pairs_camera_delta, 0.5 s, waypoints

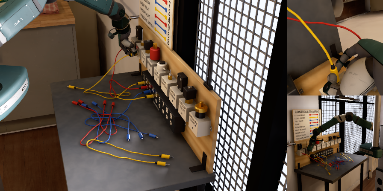R -38 -182 1629, 63 75 21, -37 5 93, 0, tips 21 37 106, 19 59 107, 7 46 63. Base. Camera 808, 0 -87 -50

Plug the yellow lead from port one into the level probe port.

position x=+13 y=-4 z=+3 rotation rx=-0.7 ry=-0.4 rz=-0.3 grip=-1 thumb thumb_x=+0 thumb_y=+18 thumb_z=-11 index index_x=+3 index_y=-17 index_z=-11 middle middle_x=+0 middle_y=+0 middle_z=+0 | base forward=+0 left=+0 turn_left=+0.0
